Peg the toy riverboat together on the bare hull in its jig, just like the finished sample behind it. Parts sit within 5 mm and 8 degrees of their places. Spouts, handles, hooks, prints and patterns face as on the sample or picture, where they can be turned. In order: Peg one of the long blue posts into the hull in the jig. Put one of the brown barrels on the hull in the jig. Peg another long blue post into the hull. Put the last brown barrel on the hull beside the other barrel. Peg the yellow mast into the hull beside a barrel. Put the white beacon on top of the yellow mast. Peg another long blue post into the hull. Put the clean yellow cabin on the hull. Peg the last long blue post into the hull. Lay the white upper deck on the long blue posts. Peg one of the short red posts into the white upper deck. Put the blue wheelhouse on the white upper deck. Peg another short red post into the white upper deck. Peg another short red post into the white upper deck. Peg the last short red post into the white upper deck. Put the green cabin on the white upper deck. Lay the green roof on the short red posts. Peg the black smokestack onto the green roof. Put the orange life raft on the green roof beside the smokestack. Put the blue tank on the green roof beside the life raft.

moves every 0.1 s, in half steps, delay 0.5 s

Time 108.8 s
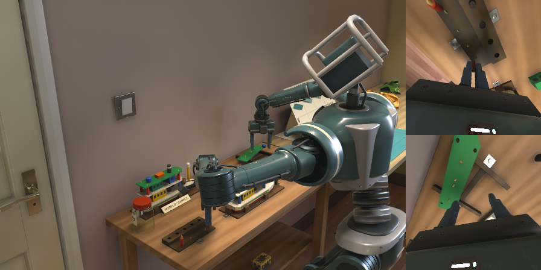C521 R562690693500600501599500512068e633614680 L500693551500600501499499600009e504621478

L546464551500536500500
L548466550500538500500
L548470550500538500500e485468571
L546474551500536500500
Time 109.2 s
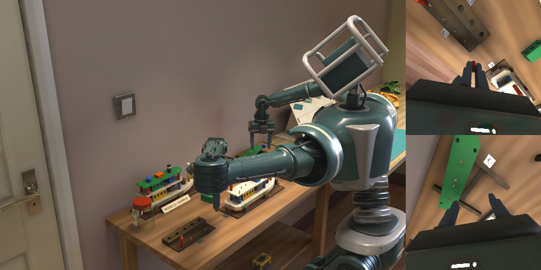C521 R562690693500600501599500512068e633614680 L509682561500600501523499597009e499616487

L542482548501534497500
L539494541501530497500
L524508526500518500500
L511516512500508500500
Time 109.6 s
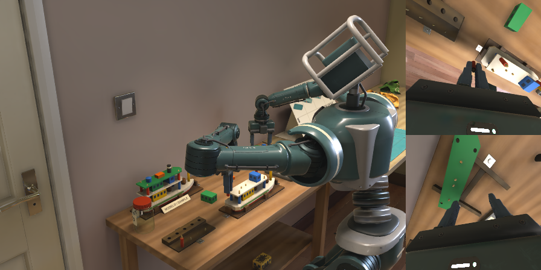C521 R562690693500600501599500512068e633614680 L519675572500600500550500587009e495609502

L502512504
L500504500
hold
hold
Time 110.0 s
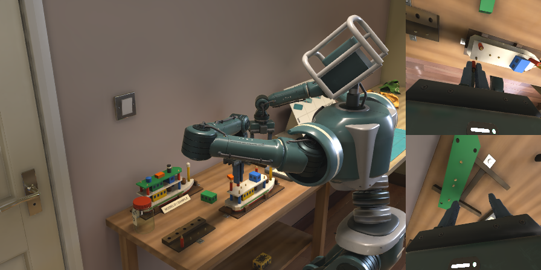C521 R562690694500600501599500512068e633614680 L527673581501600500567500574009e493606515

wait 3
L500510500501500502500
L500518500
L500520500
L500520500
L500520500
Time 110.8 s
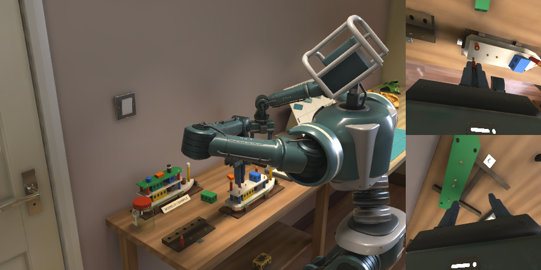C521 R562690694500600501599500512068e633614680 L527675581501600500568499573009e493607516

L500518500
L500520500
L499520498
L499516498
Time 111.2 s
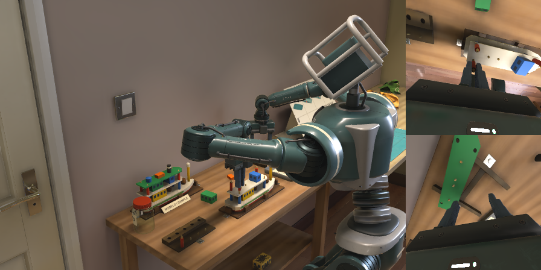C521 R562690694500600501599500512068e633614680 L527679581500600501568499573009e493609516

Le500502504
hold
hold
hold
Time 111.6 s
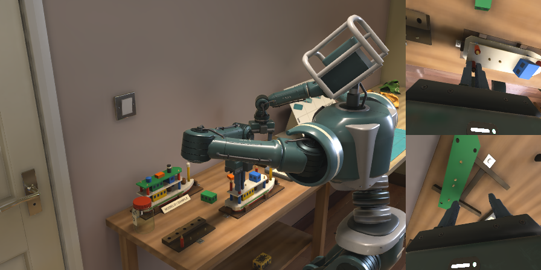C521 R562689693500600501599500512068e633613680 L527681581500600501568499573009e492610517

R498494501 L500508500500500500511
R496486502500502500500 L500502500
R496478505500508500500 L500500500
R493474508500516500500 L500494500
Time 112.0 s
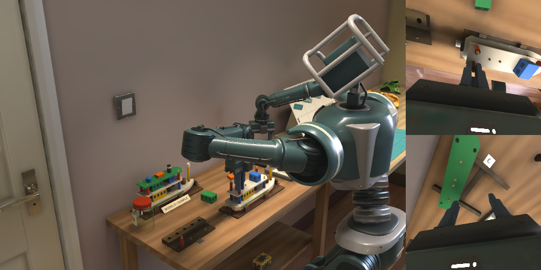C521 R562690693500600501599500512068e633613680 L527681581500600501568499573009e492610517

R488482511500522500500 L500486500
R486492512498524501500 L499476498
R487500514497526499500 L498464496
R487506514499526498500 L492458493501496502500
R485510514500526500500 L478466480500486500500
